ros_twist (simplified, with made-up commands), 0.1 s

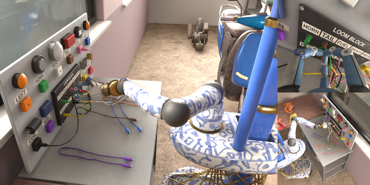R 688 51 150, 97 1 -26, -1 -100 -7, 0, tips 0 -7 134, 5 3 132, -6 6 134. Base. Camera 264 972 742, 11 -85 -51, -99 -13 1

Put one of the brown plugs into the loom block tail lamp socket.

twist: {linear: {x: 0.021, y: 0.002, z: -0.003}, angular: {x: 0.00, y: 0.00, z: 0.00}}
gripper: {position: 0.012}
thumb: {thumb_x: 0.000, thumb_y: 0.000, thumb_z: 0.000}
index: {index_x: 0.000, index_y: 0.000, index_z: 0.000}
middle: {middle_x: 0.000, middle_y: 0.000, middle_z: 0.000}
cmd_vel: {linear: {x: 0.000, y: 0.000}, angular: {z: 0.00}}
